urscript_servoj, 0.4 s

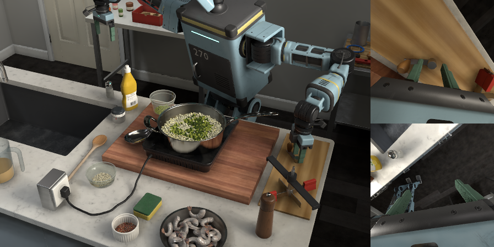R joints 26 105 4 111 109 -98 22, 339 -486 249, 0 0 -100, 0 -100 0, 110. L joints 96 112 -95 110 -91 75 -39, 235 609 39, 1 -1 -100, 60 80 0, 46. Torso joints 481. Base. Camera 1527 1280 1152, -58 -59 -57, -71 70 0
servoj([0.4510, 1.8369, 0.0767, 1.9435, 1.9101, -1.7048, 0.3843]) # right
rq_move(0) # right
servoj([1.6781, 1.9556, -1.6622, 1.9261, -1.5902, 1.3023, -0.6742]) # left
rq_move(149) # left
set_torso([0.481])
set_base([0.000, 0.000, 0.0000])

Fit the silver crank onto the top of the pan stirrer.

servoj([0.4527, 1.8369, 0.0768, 1.9434, 1.9103, -1.7052, 0.3843]) # right
servoj([1.6644, 1.9474, -1.6883, 1.9198, -1.5991, 1.2614, -0.6717]) # left
